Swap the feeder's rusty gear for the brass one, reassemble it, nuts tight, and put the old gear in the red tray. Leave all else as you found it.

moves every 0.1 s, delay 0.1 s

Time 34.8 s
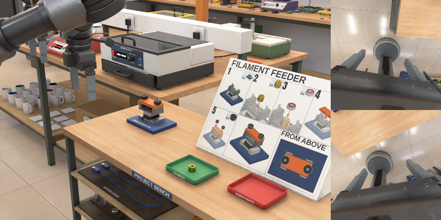C521 R439600536500600500554500416110e463525480 L390590602500600500554500416110e356507653

hold
R500497500 L500497500
R500491500e500491500 L500491500e500491500
R500482500e500482500 L500482500e500482500
R500474500e500475500 L499474500e499475500
R499471499e499473499 L499471500e498473499
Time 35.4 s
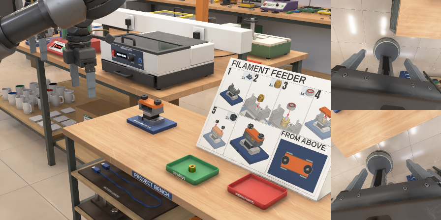C521 R440596536500600500554500416110e462521480 L390587602500600500554500416110e355503653

R499472500e499474499 L500472500e498474499
R500475500e500476500 L500476500e500476500
R500476500e500476500 L500477500e500477500
R500478500e500477500 L500478500e501477500
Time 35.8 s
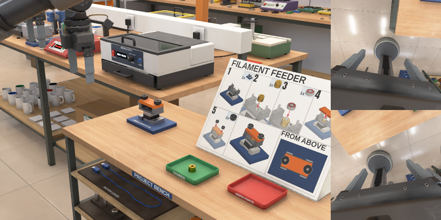C521 R439586536500600500554500416110e462512480 L390577602500600500554500416110e355494653

R500484500e502481501 L500483500e503481501
hold
R500498500
hold
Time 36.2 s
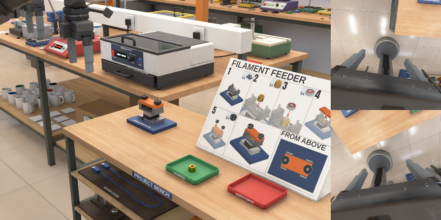C521 R439580536500600500554500416110e463505480 L390570602500600500554500416110e356487653

hold
hold
hold
B503500507
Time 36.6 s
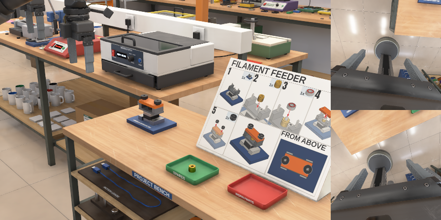C521 R440580536500600500554500416110e463505480 L390571602500600500554500416110e356487653

B510500522
B519501541
R501501504 L501501504 B526501556
R501501506 B530502563
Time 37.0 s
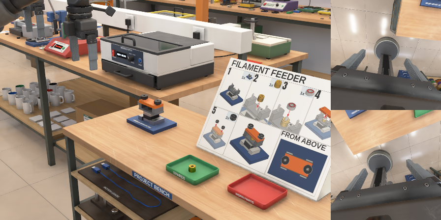C521 R442579544500600501558500419110e468505490 L388570607500600500559500419110e352487657

B530502562
R499499501 B525501553
B517501536
B508500518
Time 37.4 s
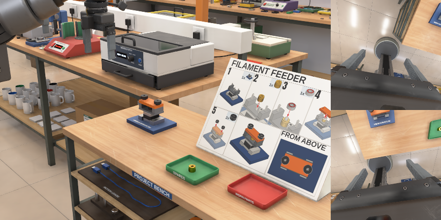C521 R447580573500600500571500430110e482505523 L384571626500600499572499430110e339487666

R499499494
hold
hold
R501500501 L501500501
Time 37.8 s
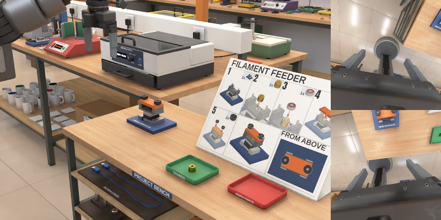C521 R447580576500600500574500432110e484505529 L382570627500600500574500433110e336487668

hold
hold
hold
hold
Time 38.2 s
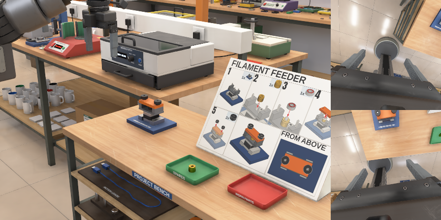C521 R448580577500600500574500432110e484505528 L383570628500600500574500433110e336487668

R501501501500509500460e497493499
R503504504500520500460e494485497
R506506508500536500460e488474497
R508508509500549500460e487474499
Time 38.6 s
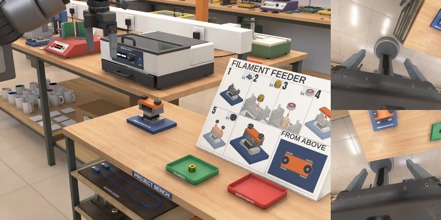C521 R448580577500600500566500425107e483502528 L383570628500600500574500433110e336487668

R510508510500558500460e491485503
R510510510500562500461e499500506
R511511511501563500500e503508507
R512512512501564500500e502507508
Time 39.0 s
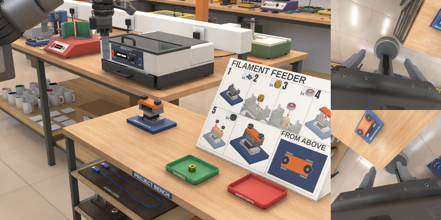C521 R451584580500600500503500400051e480496529 L382570628500600500574500433110e336487668

R511511512500564500500e498500508
R510510511500564500500e498501508
R510510511500564499500e500505509
R511510511501564499500e503510507
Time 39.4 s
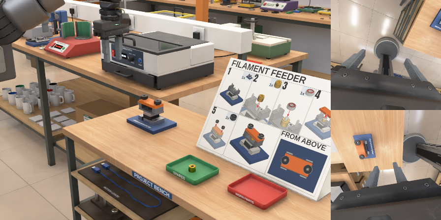C521 R456588585500600500428499431040e480498532 L383570628500600500574500433110e336487668

R511511511501564500500e503511508
R511511511501564500500
R511511511500564500500
R511510512500564500500
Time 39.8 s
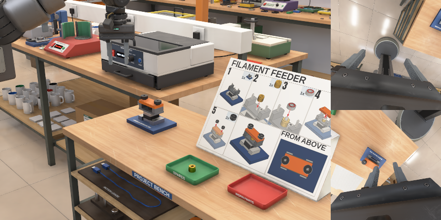C521 R460593589500600500401500517040e481503536 L383570628500600500574500433110e336487668

R511510512500565500500
R510511511500564500500e502512509
R511511511500564500500e501508508
R511511511500564499500e498502509
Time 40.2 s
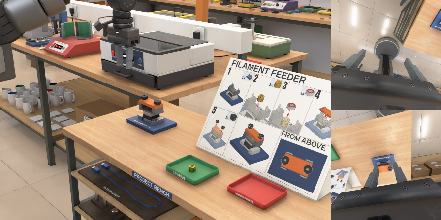C521 R464597594500600500446500584040e482508539 L383570628500600500574500433110e336487668

R511510511500564499500e499505509
R510510511500563500500e500509509
R510511511500564500500e502514508
R511511511500564500500e502515508
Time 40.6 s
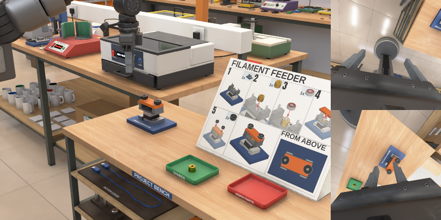C521 R468600597500600500516500599040e482510542 L383570628500600500574500433110e336487668

R511511511500564500500e500510509
R511510511500563500500e499507509
R510511511500563499500e499509510
R510511511500564499500e501514508
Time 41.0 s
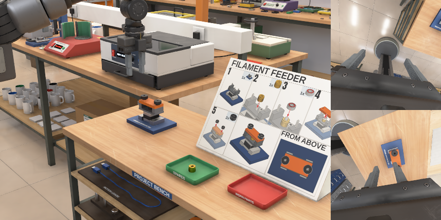C521 R472604602500600500584500554040e482514545 L383570628500600500574500433110e336487668

R510512512500565500500e501515508
R511514511500563500500e499511510
R510522510500555500500e499515511
R508529508500545499500e501522509
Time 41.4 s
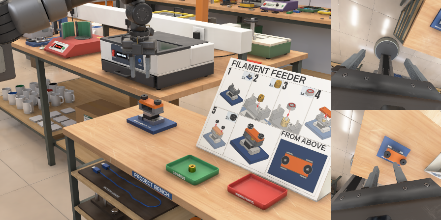C521 R476609606500600500597500475040e482519549 L383570628500600500574500433110e336487668

R504530505501529500500e502522506
R502524503501514500500e502517503
R501513500
R499506499500501500500
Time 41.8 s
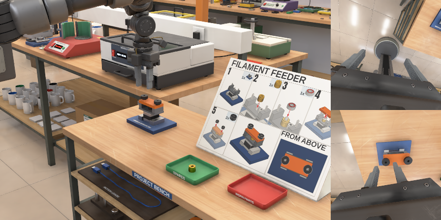C521 R478619608500600500577500436040e482526552 L383570628500600500574500433110e336487668

hold
hold
hold
R500508501
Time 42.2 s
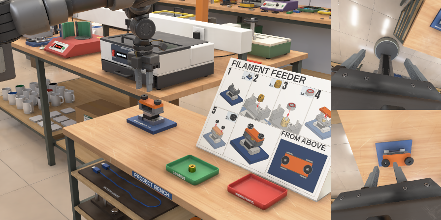C521 R478621608500600500577500436040e483527552 L383570628500600500574500433110e336487668

R500516501
R500521500
R500519500
R500513500500500499500
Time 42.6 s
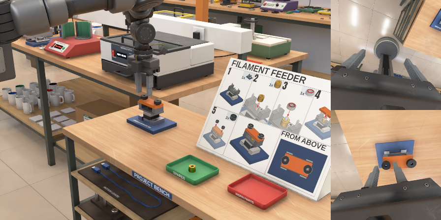C521 R478626608500600500577500436040e483532553 L383570628500600500574500433110e336487668

hold
hold
hold
hold
